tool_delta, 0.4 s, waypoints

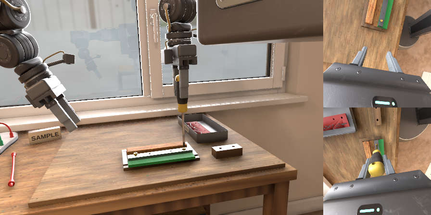R 46 105 613, 0 100 0, 29 0 -96, 33. L -230 158 559, 47 88 10, 21 0 -98, 56. Camera 1048, -1 23 97, 100 5 0

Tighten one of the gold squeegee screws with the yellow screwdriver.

R501502501500500404468 L500500500500500500500
